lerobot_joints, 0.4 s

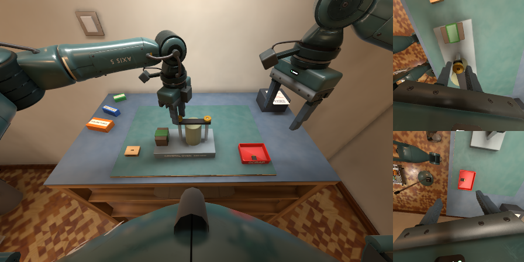R joints 103 54 -81 114 106 -104 133, 390 -218 254, 0 1 -100, 94 34 0, 80. L joints 96 20 -92 86 -84 90 131, 485 48 165, 0 -1 -100, 90 -43 0, 33. Torso joints 411. Base. Head -1 46. Camera 110 -2 489, 69 -2 -72, -2 -100 0
{"right_j1.pos": 102.7, "right_j2.pos": 53.9, "right_j3.pos": -80.8, "right_j4.pos": 114.4, "right_j5.pos": 105.7, "right_j6.pos": -104.2, "right_j7.pos": 133.2, "right_grip.pos": 73, "left_j1.pos": 96.5, "left_j2.pos": 20.0, "left_j3.pos": -92.2, "left_j4.pos": 86.5, "left_j5.pos": -83.8, "left_j6.pos": 90.1, "left_j7.pos": 130.7, "left_grip.pos": 30, "t1.pos": 410.8, "forward.pos": 0.0, "left.pos": 0.0, "turn_left.pos": 0.0, "pan.pos": -1.3, "tilt.pos": 46.3}

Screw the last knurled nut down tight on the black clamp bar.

{"right_j1.pos": 102.7, "right_j2.pos": 53.9, "right_j3.pos": -80.8, "right_j4.pos": 114.4, "right_j5.pos": 105.7, "right_j6.pos": -104.2, "right_j7.pos": 133.2, "right_grip.pos": 73, "left_j1.pos": 97.0, "left_j2.pos": 19.9, "left_j3.pos": -93.0, "left_j4.pos": 86.1, "left_j5.pos": -83.0, "left_j6.pos": 89.7, "left_j7.pos": 164.7, "left_grip.pos": 0, "t1.pos": 410.8, "forward.pos": 0.0, "left.pos": 0.0, "turn_left.pos": 0.0, "pan.pos": -1.4, "tilt.pos": 46.3}
